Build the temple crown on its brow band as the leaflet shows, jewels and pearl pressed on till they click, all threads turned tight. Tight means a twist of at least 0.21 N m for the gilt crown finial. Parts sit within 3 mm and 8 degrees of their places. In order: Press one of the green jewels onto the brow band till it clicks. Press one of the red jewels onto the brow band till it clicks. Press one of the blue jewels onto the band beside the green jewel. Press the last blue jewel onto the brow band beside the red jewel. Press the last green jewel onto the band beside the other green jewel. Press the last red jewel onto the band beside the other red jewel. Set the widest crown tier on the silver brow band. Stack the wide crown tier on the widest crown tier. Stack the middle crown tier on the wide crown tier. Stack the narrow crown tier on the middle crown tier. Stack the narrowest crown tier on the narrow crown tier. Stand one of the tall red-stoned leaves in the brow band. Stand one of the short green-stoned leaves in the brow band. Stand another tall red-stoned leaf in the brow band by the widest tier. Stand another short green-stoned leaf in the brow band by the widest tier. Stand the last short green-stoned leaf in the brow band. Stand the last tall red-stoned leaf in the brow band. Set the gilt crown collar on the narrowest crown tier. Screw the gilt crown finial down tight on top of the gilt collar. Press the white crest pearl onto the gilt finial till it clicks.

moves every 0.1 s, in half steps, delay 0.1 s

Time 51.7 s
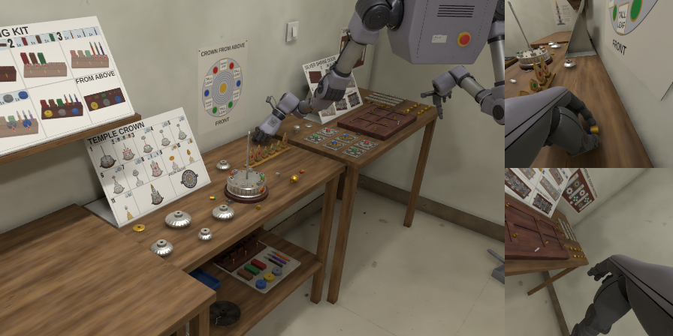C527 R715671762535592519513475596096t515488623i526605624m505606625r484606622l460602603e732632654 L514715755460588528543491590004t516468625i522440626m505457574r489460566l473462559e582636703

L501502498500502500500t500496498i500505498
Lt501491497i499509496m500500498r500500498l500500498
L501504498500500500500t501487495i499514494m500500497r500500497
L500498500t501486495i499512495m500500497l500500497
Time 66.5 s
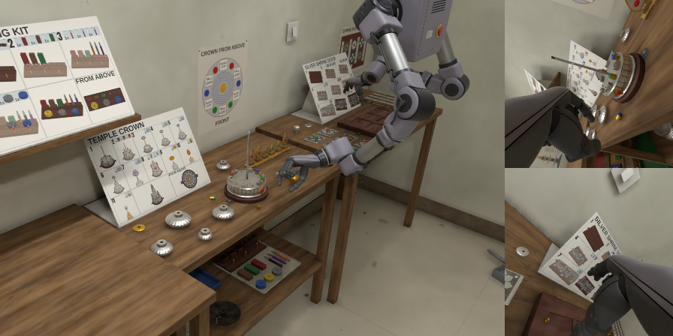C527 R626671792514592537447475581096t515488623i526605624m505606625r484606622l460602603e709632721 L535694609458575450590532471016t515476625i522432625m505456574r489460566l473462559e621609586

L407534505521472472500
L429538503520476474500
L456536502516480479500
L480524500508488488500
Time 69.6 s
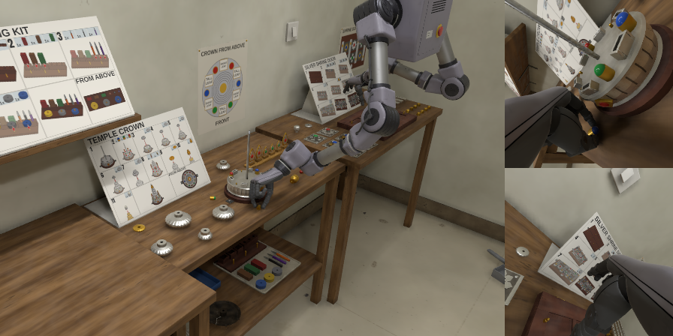C527 R626671792514592537447475581096t515488623i526605624m505606625r484606622l460602603e709632721 L515714611492591460600510501004t514468625i521441626m505456574r489460566l473462559e604626599

Lt502495499i500503499
Lt502491497i500507497m500500498r500500498l500500499
Lt502486495i499512494m500500497r500500497l500500497
Lm500500497
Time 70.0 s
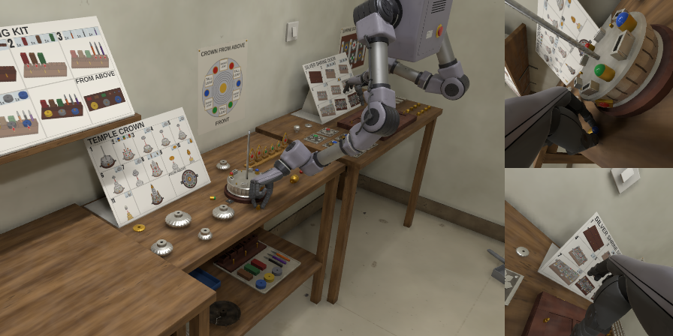C527 R626671792514592537447475581096t515488623i526605624m505606625r484606622l460602603e709632721 L515714611491591460599510501001t514466625i521442626m505456573r489460565l473462559e604626599

L500498500500500498500t502487496i499514495m500500497r500500497
L500482498491508497500t503492498i499509497m500500497r500500497l500500498
L500466498481518497500t503495499i499507498m500500497l500500498
L499464496468530494500m500500497r500499497l500500498
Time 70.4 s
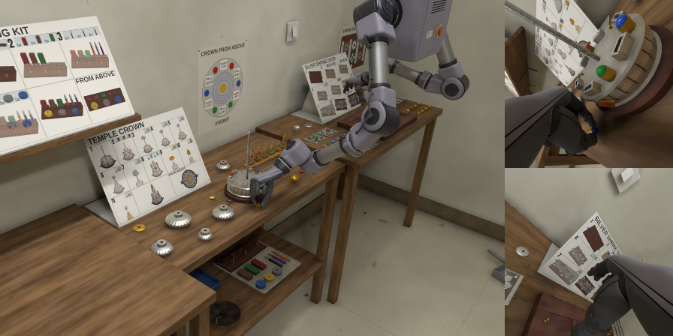C527 R626671792514592537447475581096t515488623i526605624m505606625r484606622l460602603e709632721 L515712610491590457600509497001t513465624i521442625m505456569r489460561l473462556e604626598

L497468496458538491500m500500497l500499498
L498472498452542492500
L500472500450542491500
L502474502450542491500t502493498r500499500
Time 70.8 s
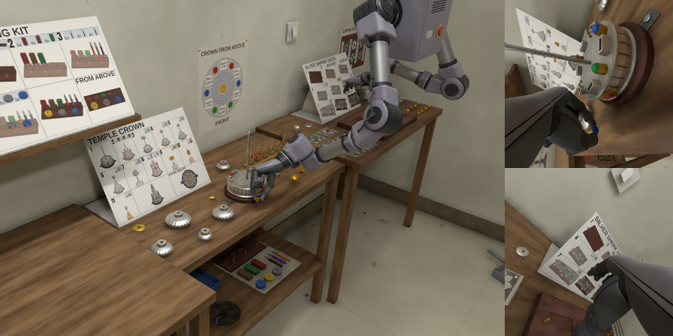C527 R626671792514592537447475581096t515488623i526605624m505606625r484606622l460602603e709632721 L515704609480573435595498468001t514466625i521442626m505456566r488459558l473461553e605624596

L503474504452542490500
L503474506452542490500
L503474508450540491500
L503476508450540491500
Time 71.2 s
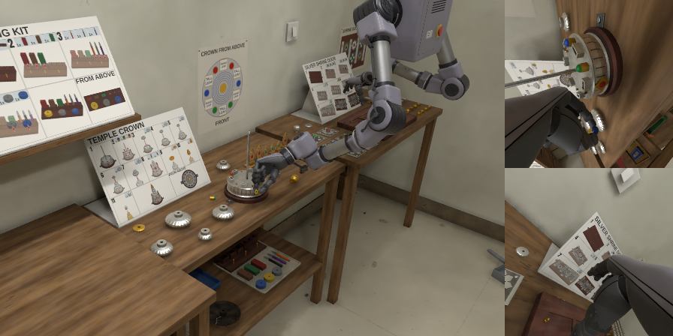C527 R626671792514592537447475581096t515488623i526605624m505606625r484606622l460602603e709632721 L514698609462549421581476446001t514466624i521442626m505456566r488458559l473461553e607623596

L501478508450540491500
L499482504450538491500
L496486503450538491500
L494488503448538491500
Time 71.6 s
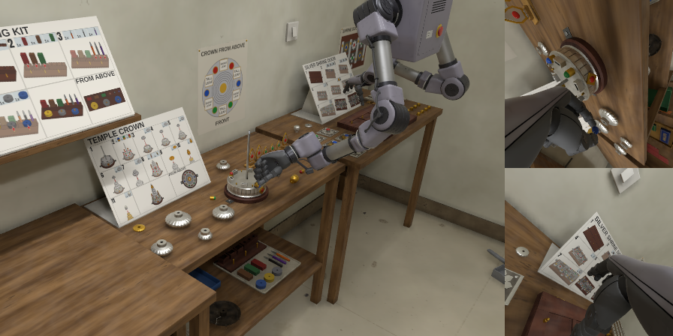C527 R626671792514592537447475581096t515488623i526605624m505606625r484606622l460602603e709632721 L514692611442522422561449440001t514466624i521442626m505456566r488458559l473461553e610623596

L492490501448538491500i500508497l500499500
L490492502448538491500i500507498r500500499l500499499
L488492502448536491500
L486490501446536492500t502492498i500508497m500499499
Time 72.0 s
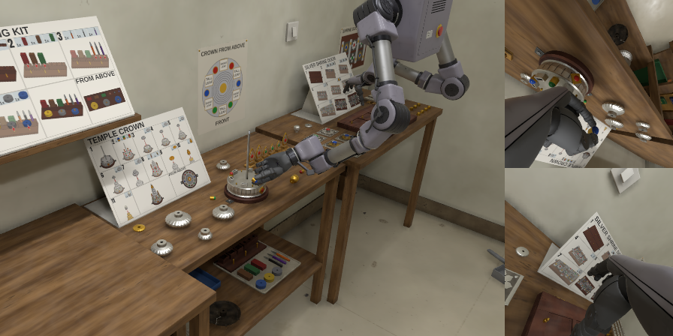C527 R626671792514592537447475581096t515488623i526605624m505606625r484606622l460602603e709632721 L511689612422499437541424450001t514466624i521442626m505456566r488458558l472460553e610622595

L486490501446536494500t501493498
L488490500448536493500t501492498i499509497
L487490498448536493500t502490498i499510497m500500499r500499499l500500499
L487490498446536495500t502494499i499506498
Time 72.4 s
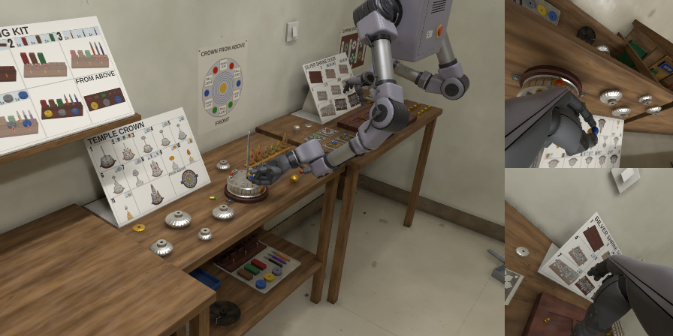C527 R626671792514592537447475581096t515488623i526605624m505606625r484606622l460602603e709632721 L508686613409484463527407475002t513466624i521442625m505455565r488458558l472460552e608621593

L489490498444536496500m500500501r500500501l500500501
L492492501444536496500t503494498l500500501
L492492501446536495500
L492494501447536497500
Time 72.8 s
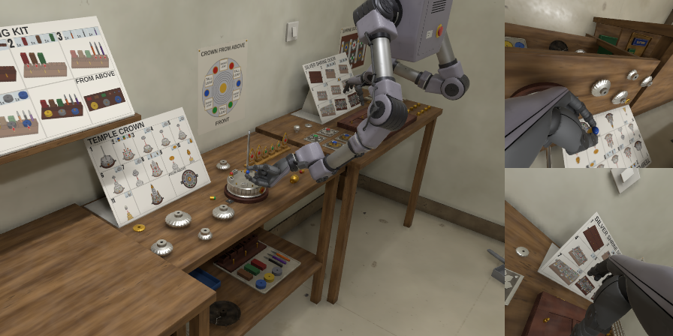C527 R626671792514592537447475581096t515488623i526605624m505606625r484606622l460602603e709632721 L506684615402478496521403508002t514466625i521442626m505455565r488458558l472460553e605617589

L492498501447536497500
L491500504447536499500
L487502506445536500500t501493498i499507497
L483506507445534502500i499507498
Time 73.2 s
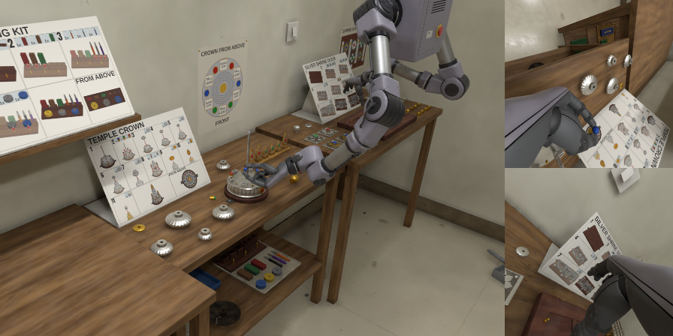C527 R626671792514592537447475581096t515488623i526605624m505606625r484606622l460602603e709632721 L504684616406485530527412539002t514466624i521442626m505455565r488458558l472460553e601614585

L477508510446534504500
L475512511446534504500t502492498i499509497
L474514513446534504500t502491498i499510496m500500499r500500499l500500499
L476516514446534504500t503489497i499511495m500500498r500499498
